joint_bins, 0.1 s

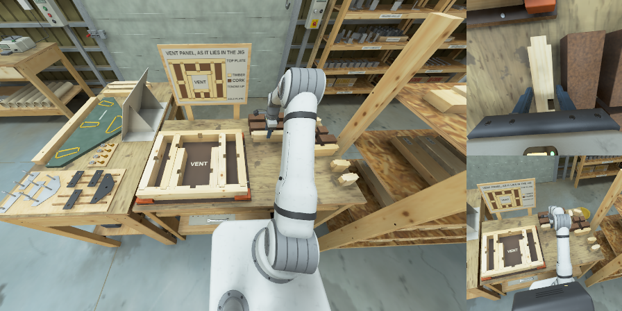R joints 8 48 84 0 48 -98, 677 -86 59, 0 0 -100, 100 0 0, 48. Torso joints 543. Base. Head -2 52. Camera -1 147 718, 62 -2 -79, -4 -100 0

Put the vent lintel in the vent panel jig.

128 129 127 128 128 128 111 128 128 128 128 128 128
